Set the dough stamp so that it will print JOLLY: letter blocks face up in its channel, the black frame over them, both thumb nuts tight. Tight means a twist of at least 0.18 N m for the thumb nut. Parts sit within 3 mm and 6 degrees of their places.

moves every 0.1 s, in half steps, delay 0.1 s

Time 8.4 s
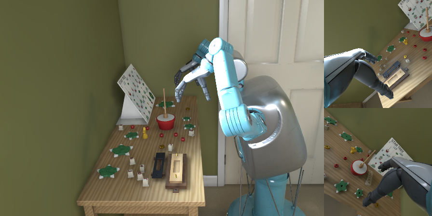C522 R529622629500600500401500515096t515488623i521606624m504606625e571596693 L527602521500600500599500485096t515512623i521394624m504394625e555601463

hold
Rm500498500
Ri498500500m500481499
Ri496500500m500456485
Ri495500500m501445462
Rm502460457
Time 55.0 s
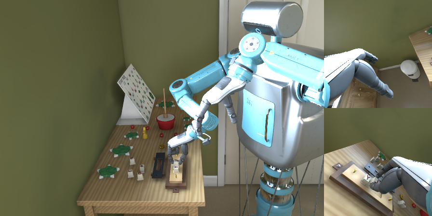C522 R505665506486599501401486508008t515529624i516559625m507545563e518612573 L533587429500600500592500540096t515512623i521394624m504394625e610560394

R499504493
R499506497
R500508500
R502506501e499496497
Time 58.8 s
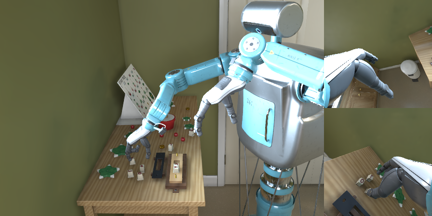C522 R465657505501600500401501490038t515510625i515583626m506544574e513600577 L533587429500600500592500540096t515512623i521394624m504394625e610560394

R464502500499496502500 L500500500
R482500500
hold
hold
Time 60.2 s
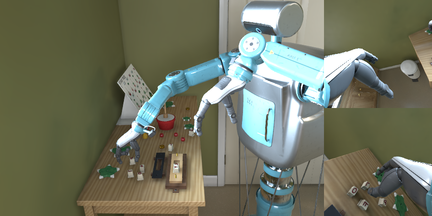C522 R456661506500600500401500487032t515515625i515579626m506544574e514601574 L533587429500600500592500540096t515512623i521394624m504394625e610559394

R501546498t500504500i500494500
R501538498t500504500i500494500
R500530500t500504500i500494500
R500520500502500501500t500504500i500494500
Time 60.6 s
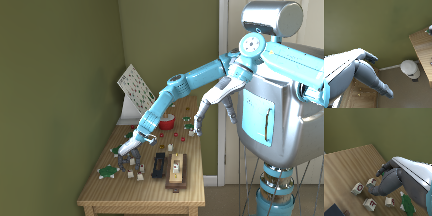C522 R457671505501600500401501486023t516519625i516570626m506544574e516607572 L533587429500600500592500540096t515512623i521394624m504394625e610559394

R500514500t500505500i500494500
Rt500505500i500493500
Rt499505500i500493500
Rt499505500i500493500
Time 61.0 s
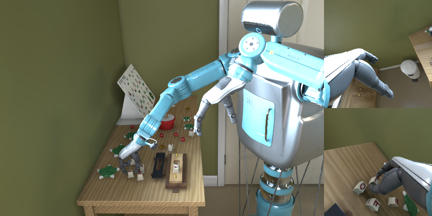C522 R457673505500600501401500485015t516524625i516564626m506544574e516608571 L533587429500600500592500540096t515512623i521394624m504394625e610559394

Rt500505500i501493500
Rt500502499i500497499
Rt501507498i501493497m500500499
Rt501512496i502488495m500500497
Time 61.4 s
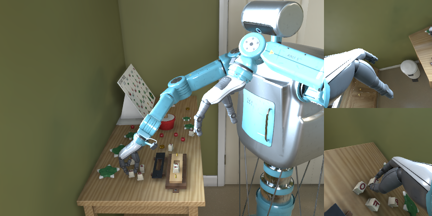C522 R456673505500600501401500486010t515527625i516559626m506544574e516607571 L533587429500600500592500540096t515512623i521394624m504394625e610559394

Rt501514496i502486495
Rm500500497
Rt501514497m500500497
Rm500500497
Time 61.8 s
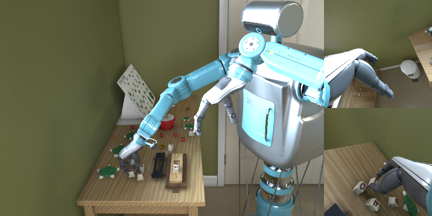C522 R456673505500600501401500486008t515528624i516558626m507544571e516608571 L533587429500600500592500540096t515512623i521394624m504394625e610559394

R500492500m500500497
R500482500e493486505
R500466500m500500497e490478511
R500452500e491476514
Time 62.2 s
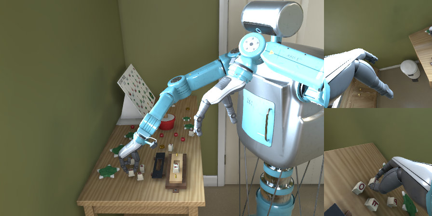C522 R457671505500600501401500486008t515528624i516558626m507544567e515605572 L533587429500600500592500540096t515512623i521394624m504394625e610560394

R502444501498498499500m500500497e490474515
R504444500498494499500 L500500500
R509456500500486500500m500501498
R513468502500480500500
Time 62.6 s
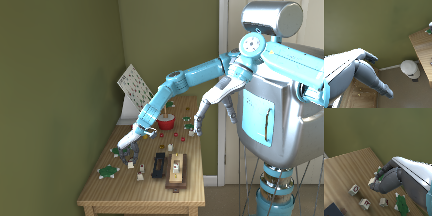C522 R457660505500600500401500483008t515528624i516558626m507544565e513601575 L533587429500600500592500540096t515512623i521394624m504394625e610560394

R520484501500472500500
R523494502500466500500
R525500503500464500500
R526500501498464499500
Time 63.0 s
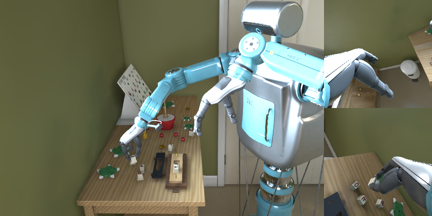C522 R461656506500600500407500464008t515528624i516558626m507545564e513599582 L533587429500600500592500540096t515512623i521394624m504394625e610560394

R524502501498464499500
R524502501500464500500e501492525
R525502503501464498500
R525500503501462498500
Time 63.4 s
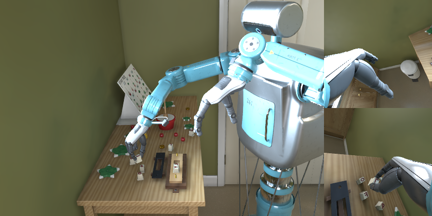C522 R466656506499600499420499440008t515528624i516558626m507545563e513599588 L533587429500600500592500540096t515512623i521394624m504394625e610560394

R525502503500462500500
R526502501500464500500
R526502501500464500500
R524500501500464500500
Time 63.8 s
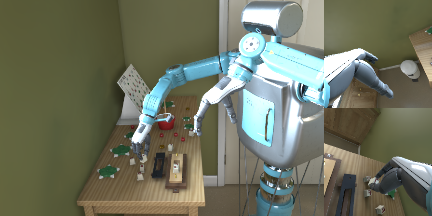C522 R472657507500600500440500420008t515528624i516558626m507545563e514598593 L533587429500600500592500540096t515512623i521394624m504394625e610560394

R521500502499464497500
R521500502499462497500
R519500502500462500500
R519500502500464500500
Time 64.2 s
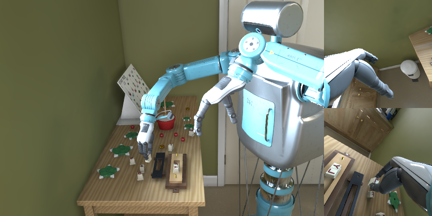C522 R478657507500600499467499405008t515528624i516558626m507545563e514598595 L533587429500600500592500540096t515512623i521394624m504394625e610560394

R518500500500464500500e498498495
R518498500500462500500
R517498502500462500500
R517500502501464498500
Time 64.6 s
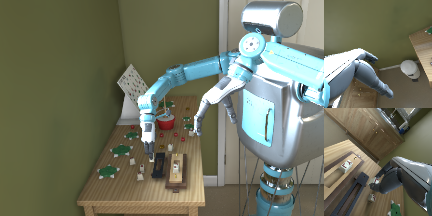C522 R481656507500600499495499400008t515528624i516558626m507545563e514599593 L533587429500600500592500540096t515512623i521394624m504394625e610560394

R517500502501464498500
R517498502500462500500
R517498502500462500500
R517498502502464501500
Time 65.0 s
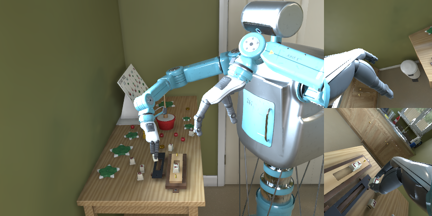C522 R485656507501600499519499402008t515528624i516558626m507545563e514600591 L533587429500600500592500540096t515512623i521394624m504394625e610560394

R518500500502464501500
R517498502502464501500
R520500501502464501500
R521500503502464501500
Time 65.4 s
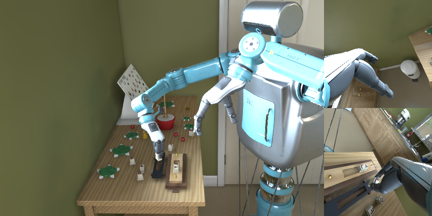C522 R489656508500600500545500411008t515528624i516558626m507545563e514601586 L533587429500600500592500540096t515512623i521394624m504394625e610560394

R523500502502464501500e495492478
R523500502504464502500
R523500502504462502500
R522500504504462502500
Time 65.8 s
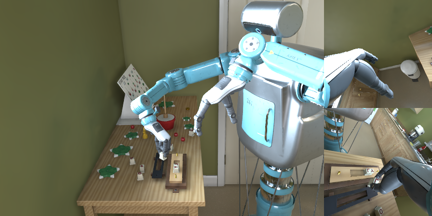C522 R494656508498600502570502429008t515528624i516558626m507545563e513600580 L533587429500600500592500540096t515512623i521394624m504394625e610560394

R522500504503464504500
R522500504503464504500
R525500503503464504500
R525500503503464504500
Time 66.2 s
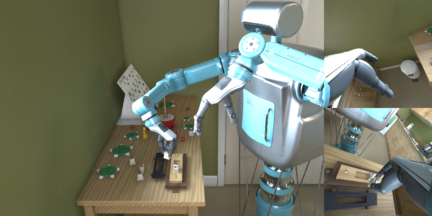C522 R499656509495600503587505451008t515528624i516558626m507545563e513599577 L533587429500600500592500540096t515512623i521394624m504394625e610560394

R523500502503464504500t502514496m500500499
R523500502503464504500e499490484
R521504503501468503500
R518508504501472503500
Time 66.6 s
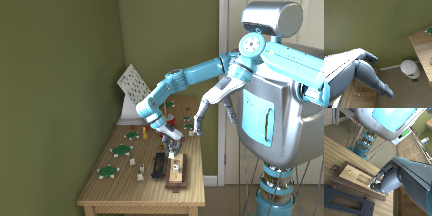C522 R504656510492600502597509477008t515528624i516558626m507545563e513598574 L533587429500600500592500540096t515512623i521394624m504394625e610560394

R514518503501478503500
R511526501501484503500
R506530501
R502528501500498500500
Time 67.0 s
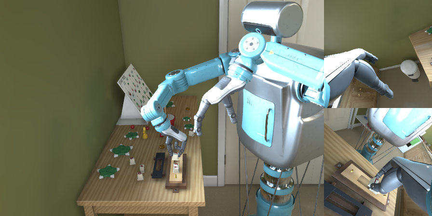C522 R507660510490599501599510491008t515528624i516558626m507545563e513600572 L533587429500600500592500540096t515512623i521394624m504394625e610560394

R500522500
R500516500
R500508500
hold
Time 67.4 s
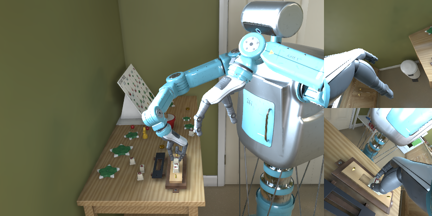C522 R507665510490599501599510492008t515528624i516558626m507545563e514602571 L533587429500600500592500540096t515512623i521394624m504394625e610560394

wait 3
R499500497
R501502494
R502504492
R501504494
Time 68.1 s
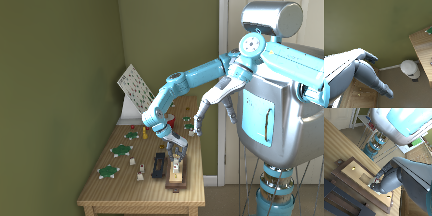C522 R507665509490599501599510492008t515528624i516558626m507545563e514603570 L533587429500600500592500540096t515512623i521394624m504394625e610560394

R499506497
R500508500
R503506499
hold
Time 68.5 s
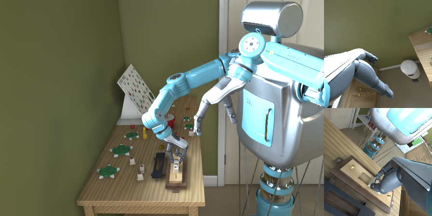C522 R507666509490599501599510492008t515528624i516558626m507545563e514603570 L533587429500600500592500540096t515512623i521394624m504394625e610560394

R504502500
hold
R500500500499500497500
R497500501498500490500
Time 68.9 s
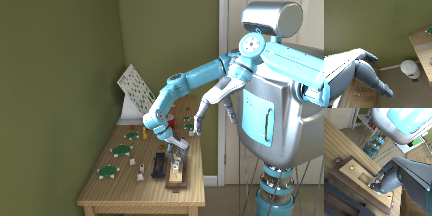C522 R507667509489599501599511491008t516528624i516558626m507545563e515603570 L533587429500600500592500540096t515512623i521394624m504394625e610560394

R496502500498500486500
R494502499499500484500
R494504499500500487500
R497508501
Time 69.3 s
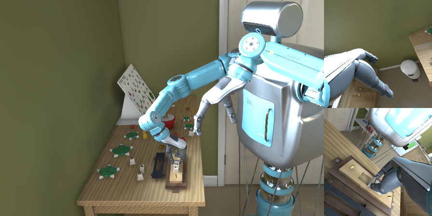C522 R507667509499600500600501491008t516528624i516558626m507545563e515605567 L533587429500600500592500540096t515512623i521394624m504394625e610560394

R499508502
hold
hold
hold
